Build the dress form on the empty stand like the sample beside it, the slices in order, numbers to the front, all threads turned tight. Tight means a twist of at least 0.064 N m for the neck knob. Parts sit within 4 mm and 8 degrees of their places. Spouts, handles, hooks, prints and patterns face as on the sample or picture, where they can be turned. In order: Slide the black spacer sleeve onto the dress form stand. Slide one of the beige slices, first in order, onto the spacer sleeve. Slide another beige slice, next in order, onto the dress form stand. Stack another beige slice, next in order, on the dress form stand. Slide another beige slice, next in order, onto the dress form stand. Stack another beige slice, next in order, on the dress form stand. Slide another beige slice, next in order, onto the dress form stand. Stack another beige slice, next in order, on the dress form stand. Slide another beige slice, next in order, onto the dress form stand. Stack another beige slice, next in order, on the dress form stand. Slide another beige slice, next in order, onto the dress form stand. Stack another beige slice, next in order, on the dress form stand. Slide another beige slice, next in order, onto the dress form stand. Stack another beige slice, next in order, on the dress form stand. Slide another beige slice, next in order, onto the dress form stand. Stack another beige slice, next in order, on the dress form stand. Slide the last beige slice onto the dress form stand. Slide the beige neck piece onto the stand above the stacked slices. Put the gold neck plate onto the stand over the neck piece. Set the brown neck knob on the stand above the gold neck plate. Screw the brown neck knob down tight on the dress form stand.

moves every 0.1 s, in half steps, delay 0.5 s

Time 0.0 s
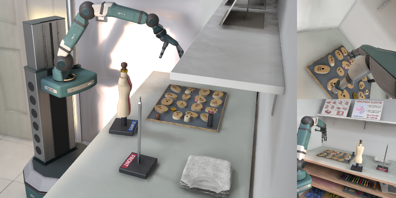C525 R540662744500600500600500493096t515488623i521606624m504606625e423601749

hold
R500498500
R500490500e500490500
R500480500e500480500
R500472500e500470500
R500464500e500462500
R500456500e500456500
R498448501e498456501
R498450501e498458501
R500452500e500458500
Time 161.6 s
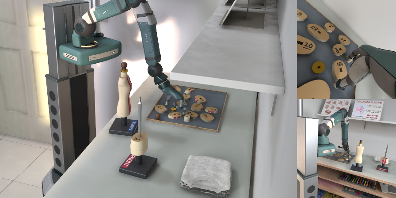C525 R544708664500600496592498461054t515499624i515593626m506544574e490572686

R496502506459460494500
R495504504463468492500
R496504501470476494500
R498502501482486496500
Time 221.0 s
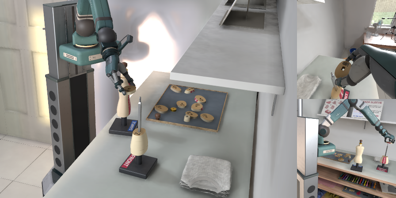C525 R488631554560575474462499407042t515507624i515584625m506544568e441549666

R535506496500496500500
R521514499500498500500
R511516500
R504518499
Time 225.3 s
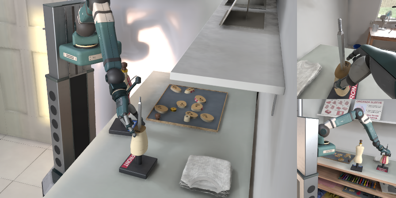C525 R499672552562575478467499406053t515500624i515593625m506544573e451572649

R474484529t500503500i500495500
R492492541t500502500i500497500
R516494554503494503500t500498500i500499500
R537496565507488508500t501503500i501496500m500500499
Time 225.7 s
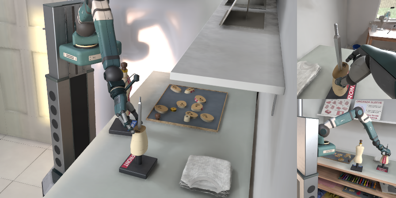C525 R496670553562575477466499406039t515509625i515583625m506544574e450569650

R554498576513480512500t500502500i500499500m500499500
R564502581518476519500t500504500i500496500m500500499
R569506581521472522500t500501500i500501500m500500501
R570512579521468527500
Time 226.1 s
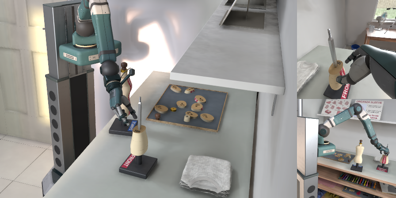C525 R492667561561575476465499406031t515514625i515578625m506544574e447563654

R568518573519464529500i500502500
R564522570519464529500
R559526566517462528500
R555526561514460527500
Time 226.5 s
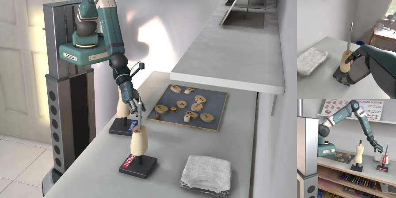C525 R503667577555583493479506402028t515517625i515575626m506543574e451557660

R551528558510458526500
R548530555508458522500
R545528552506458521500
R542526549503456520500
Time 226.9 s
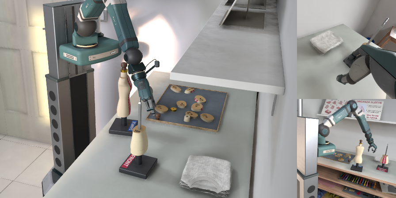C525 R516672595532593520505519402029t515517625i515577626m506544575e459557665

R542526549503454518500
R542524549500454517500
R540522549499452515500
R538522550499454513500
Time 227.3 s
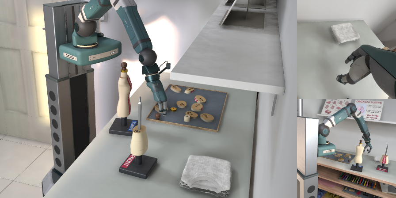C525 R525678607507594532531529409029t515517625i515577626m506544575e467562666

R537522553497460510500
R539520554498464507500
R545522564499472503500
R551526575500480500500
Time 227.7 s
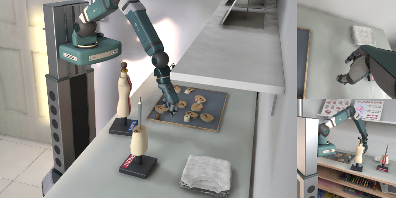C525 R532683616486594532553534423029t515517625i515577626m506544575e473566667

R555528584500482500500
R558526587500480500500
R558528587500480500500
R555534584500482500500
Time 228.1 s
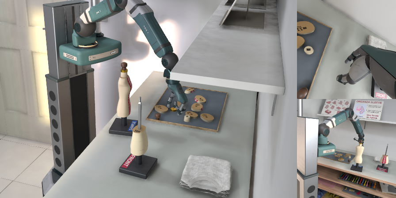C525 R540688627471593524571538441029t515517625i515577626m506544575e479570670

R545542569500486500500
R533546549499490498500
R519540529499494498500
R507528514
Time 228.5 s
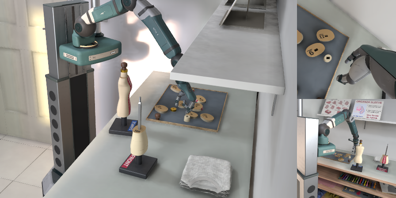C525 R551693644468593519579538452029t515517625i515577626m506544575e487573677

R502516506
R501506502500500500500
hold
hold
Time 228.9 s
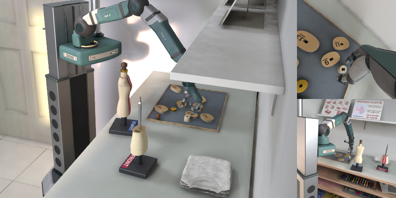C525 R560703657466593516584538460029t515517625i515577626m506544575e495582684

R500502500
R500506500
R500512500
R500518500
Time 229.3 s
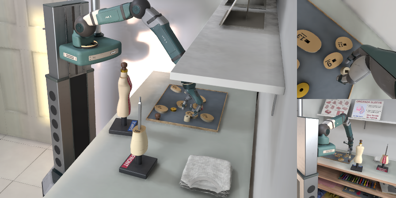C525 R560705658466593516584538461029t515517625i515577626m506544575e496583684

R500516500
R500512500
R502508506500498500500
R507504512
R517500522500496500500
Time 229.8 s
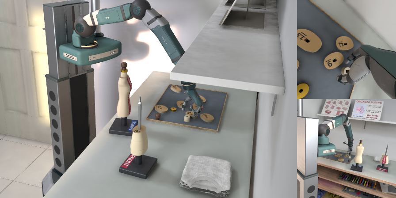C525 R560708658466593516584538461029t515517625i515577626m506544575e496585684

R526500529500492500500
R527500537500490500500
R520500544500492500500
R514500548500492500500
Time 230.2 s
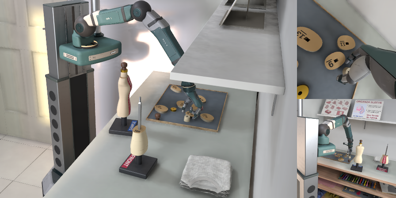C525 R561710659466593516584538461028t515517625i515577625m506544575e497587684

R505500549500490500500
R496500546500492500500
R490500542500494500500
R488500532500496500500i500501500
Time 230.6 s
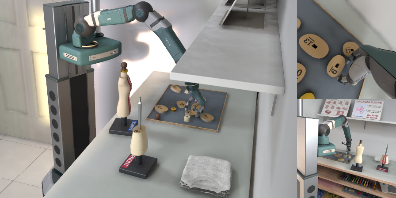C525 R566710666465593514586538466029t515517625i515577625m506544575e499588688

R492498520500496500500
R496486508
R500476500500500500500t500494500i500505500
R499478498501506497500
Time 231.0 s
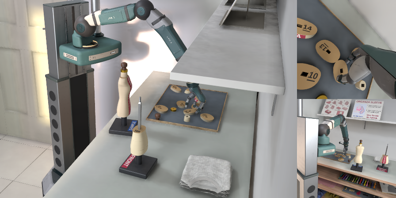C525 R566710675464593512588538471029t515517625i515577625m506544575e500587692

R497488497502512495500i500504500
R492492496501520487500i500502500
R488494496503526480500
R483494494501530470500
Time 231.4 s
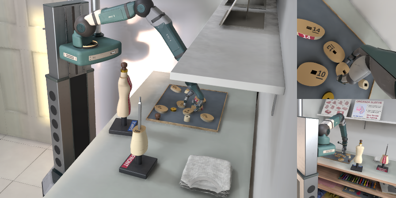C525 R565708678464593511589537473029t515516625i515578625m506544575e500584694

R480496492501532463500
R479496495501528461500
R482496496499520464500
R486496497498512473500
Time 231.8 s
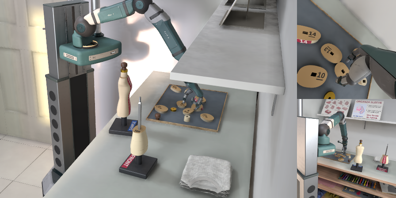C525 R564705678475595516587530461037t515511625i515583626m506544575e497578694

R488498496497508482500
R493500498498504490500
R497500499
R500500500
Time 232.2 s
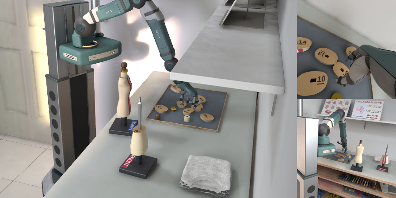C525 R561704677502598519583509445037t515511625i515583626m506544575e495574693

hold
R502500499
R507502497498498501500
R513506495497494503500
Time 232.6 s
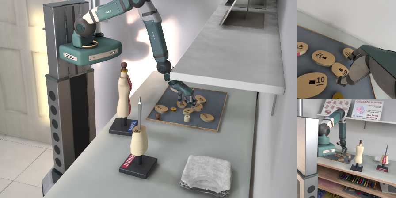C525 R560704676514597518581499441037t515511625i515583625m506544575e494573693

R511514496495492504500
R506520498493490505500
R502524499
R500526500
R500522500
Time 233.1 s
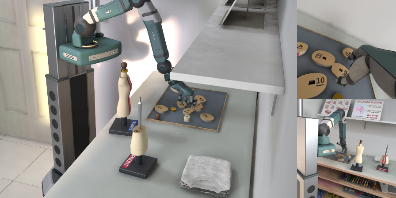C525 R561704676514598517582499442037t515511625i515583625m506544575e494574693

R500516500t500505500i500495500
R500510500
Ri500495500
Rt500504500i500495500
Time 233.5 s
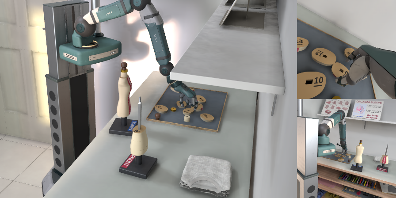C525 R562708675510598514585499447037t515511625i515583626m506544575e496577692

Rt500504500i500495500
Rt500499500i500499500
Rt500503499i500496499m500500498
Rm500500497
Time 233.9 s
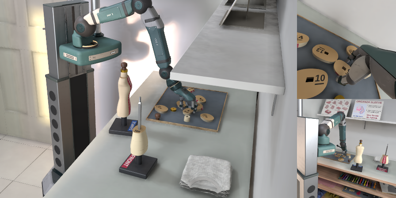C525 R562712676510598514585499447032t515515625i515579626m506544575e497580692

R499500498498498501500t500505499i500496499m500500497
R493498494495494504500m500500497
R489498489489488506500m500500497
R492498490480474510500m500500497
R496500495473462512500
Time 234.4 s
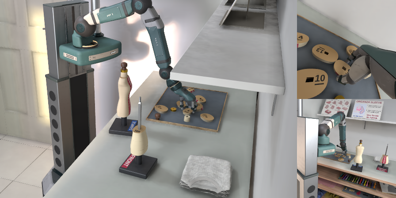C525 R562712676510598514585499447030t515515625i515576625m506544574e497580692

R498500501468454512500
R500500504465450509500
R498500507463450505500
R498502507461450504500
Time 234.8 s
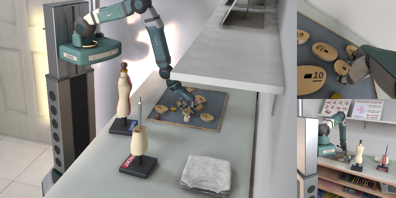C525 R561712674507599511587499451029t515516624i515576625m506544570e497579691

R496502508460452500500
R496502508457454494500
R495504508456456491500
R494504507455458487500
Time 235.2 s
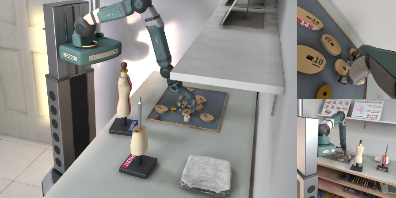C525 R560712673500599485599498486029t515516624i515576625m506544568e497579693

R493506505456464484500
R493506505460472485500
R494504502469480486500
R496504501476486488500t500503500
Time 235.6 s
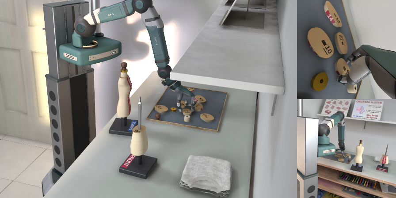C525 R560712674511590457598498522029t515516624i515576625m506544568e499580695

Rt500501500i500499500
Rt500499500i500501500
R500500500500500500500t500497500i500504500
Rt500495500i500505500
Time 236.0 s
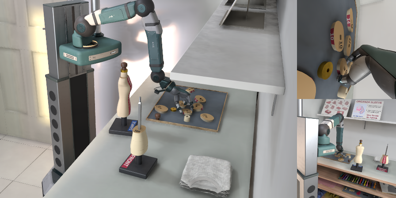C525 R559712674531573439590499544029t515516624i515576625m506544568e501585696

Rt500495500i500505500m500500503
Rm500500504
Rm500500504
R500498500m500500503
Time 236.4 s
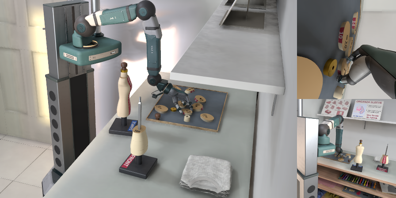C525 R559712674538564434587499549030t515515624i515577625m506544568e502588696

R500486500
R500476500
R499480498503502501500m500500501
R499490498508504504500
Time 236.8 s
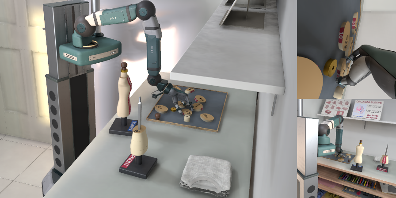C525 R559712674538564434587499549037t515510624i515583625m506543572e502588696

R501492497514508508500
R504492499518510508500
R504494499516510509500
R501496497513508506500
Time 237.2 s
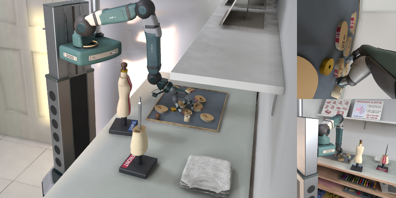C525 R559709674538564434587499549038t515510624i515583625m506543574e501586696

R499498498
R500498500503502501500
hold
hold
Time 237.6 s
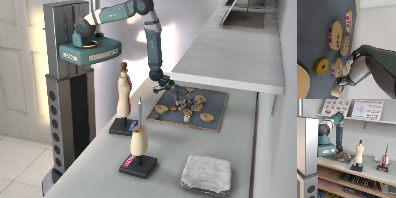C525 R559708674532572438589499545038t515510624i515583625m506543574e499582696

R499502498505504502500
R501506497510508505500
R503508497517512506500
R503508497520516508500
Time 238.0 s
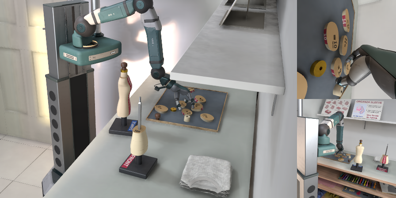C525 R559707674527576441591499541038t515510624i515583625m506543574e499580696

R503508497515512507500
R502508499510508503500
R500510500
R500512500t500505500i500495500
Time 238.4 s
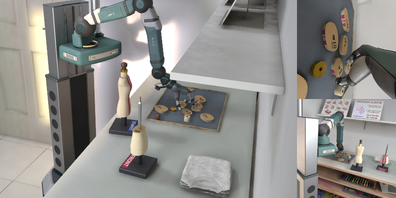C525 R559708674525579444592499538038t515510624i515583625m506543574e498579696

hold
R500504500t500505500i500495500
Rt500504500i500495500
Rt500504500i500495500
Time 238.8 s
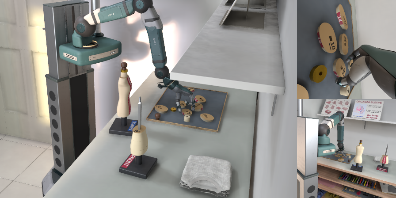C525 R560710673516586451596499529038t515510624i515583625m506543574e498580695

Rt500499500i501500500
Rt501503500i501497500m500500499
Rt501505500i501496500m500500497
R498500501498498501500i500495500
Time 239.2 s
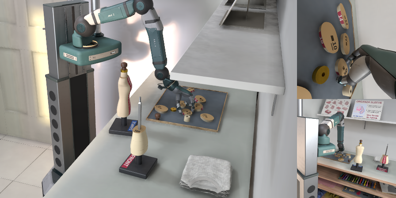C525 R560712673516586451596499529031t515514624i515578625m506543574e499581695

R498500501490492497500t500506500i500495500m500500497
R497502503483486494500i500494499m500500497
R495504504472480489500m500500497
R495504504467476485500m500500497
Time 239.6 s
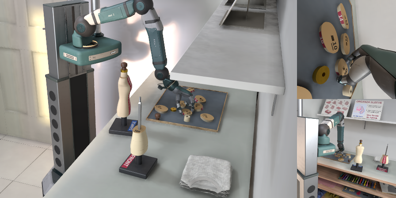C525 R560712673516586451596499529029t515515624i515576625m506543573e499581695

R494504502469480486500
R496504501479488491500
R500500500495496498500
R502496499508504504500
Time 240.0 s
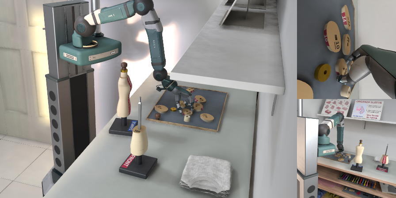C525 R559712674523580445593499537029t515516625i515576625m506544570e499582695

R501492497515510507500
R503492497521512509500
R503494497518512508500
R501492497513508506500
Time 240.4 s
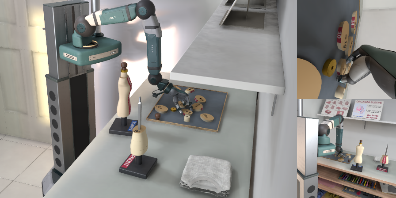C525 R559712674536567435588499548029t515516625i515576625m506544567e502587696

R500486500
R500480500503502501500m500501499
R500478500
R500480500
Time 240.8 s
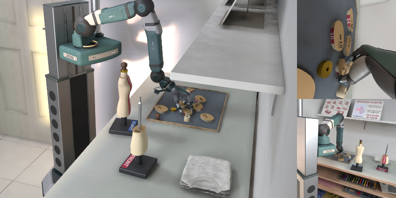C525 R560711673527577442591499541029t515516625i515575625m506544567e500583696

R500488500
hold
hold
hold
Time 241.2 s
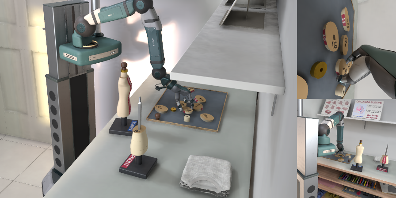C525 R559708674525579443592499539029t515516625i515575625m506544567e499580696

R499484498
R499468496
R493448488500502500500
R489436476500506500500
R482426458500510500500
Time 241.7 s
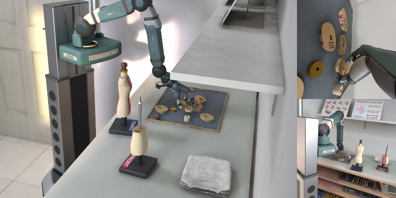C525 R559706674525579443592499539029t515516625i515575625m506544566e498578696

R473424440500514500500
R468432426500516500500
R463442418500518500500
R463446411501520502500
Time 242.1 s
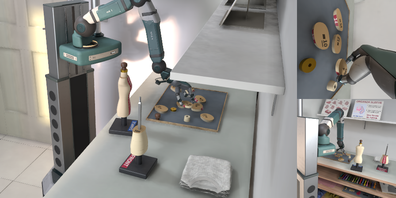C525 R558696671524579443593499537029t515516625i515575625m506544566e493569696

R460450410501520502500
R460450408500520500500
R460450408500520500500
R461450408500520500500
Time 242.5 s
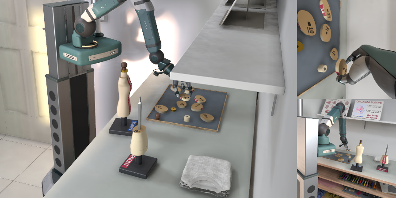C525 R552681657517579441597498526029t515516625i515575625m506544566e482558692

R460452410500520500500
R460452410500518500500
R460450408500518500500
R458450409500518500500
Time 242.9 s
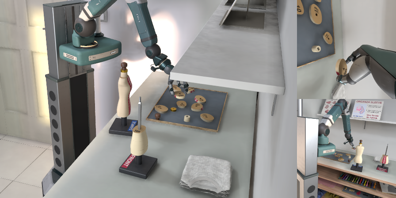C525 R543671638508579440599499512029t515516625i515575625m506544566e472551687

R458450409500518500500
R460452410500518500500
R460450408500518500500
R458450409500516500500
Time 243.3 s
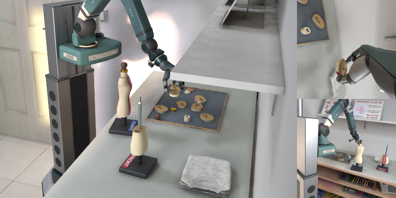C525 R535660619499579439600499498029t515516625i515575625m506544566e464547684

R458452411500516500500
R458452411500516500500
R458452409500516500500
R458454409500514500500
